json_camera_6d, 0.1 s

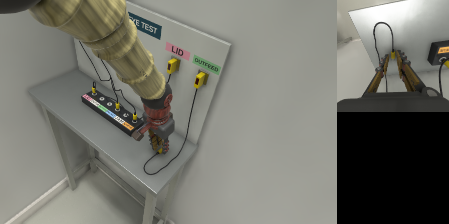R -26 123 786, 2 61 79, -72 -54 43, 25. Camera 663, 13 -72 -68
{"arm": {"position": [-0.026, 0.123, 0.786], "rotation": [-0.689, 0.581, -0.433, -0.725, -0.537, 0.432], "gripper": 0.025}}

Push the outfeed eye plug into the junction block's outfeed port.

{"arm": {"position": [-0.028, 0.127, 0.789], "rotation": [-0.700, 0.573, -0.427, -0.714, -0.543, 0.442], "gripper": 0.025}}
